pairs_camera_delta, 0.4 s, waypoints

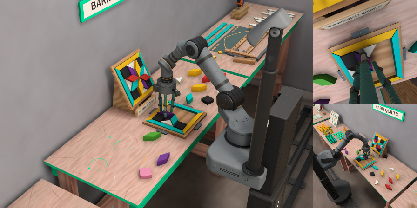R 53 40 2340, 0 83 55, 15 -55 82, 53. Base. Camera 1377, 0 -83 -55

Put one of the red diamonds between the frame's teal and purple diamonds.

position x=+0 y=-27 z=-19 grip=-1 | base forward=+0 left=+0 turn_left=+0.0
